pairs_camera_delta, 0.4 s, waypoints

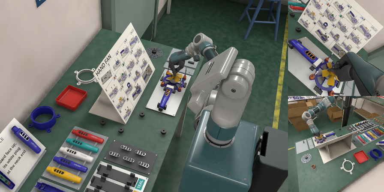R 159 -119 1707, -7 74 67, -98 -17 8, 0, tips 15 55 117, 25 45 124, 4 42 119, -10 41 60, -22 41 55. Base. Camera 1963, 5 -69 -72

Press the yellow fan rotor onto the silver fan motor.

position x=+3 y=+13 z=+9 rotation rx=+0.1 ry=+0.6 rz=-0.4 thumb thumb_x=+6 thumb_y=+29 thumb_z=-21 index index_x=-8 index_y=-18 index_z=-11 middle middle_x=-1 middle_y=-10 middle_z=-6 ring ring_x=+0 ring_y=+1 ring_z=-4 little little_x=+0 little_y=+1 little_z=-3 | base forward=+0 left=+0 turn_left=+0.0
